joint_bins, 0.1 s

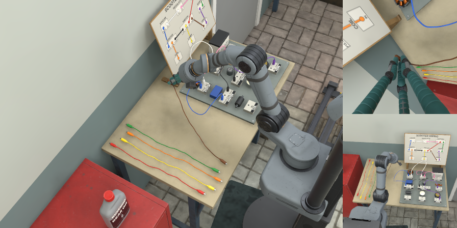R joints 18 -11 19 116 36 8 -143, 715 -89 179, 64 0 -77, -76 -13 -63, 10. Torso joints 771. Base. Camera 2 911 1653, 34 -46 -82, -85 -52 -6

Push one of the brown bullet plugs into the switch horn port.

139 129 123 130 132 140 135 18 128 128 128 128
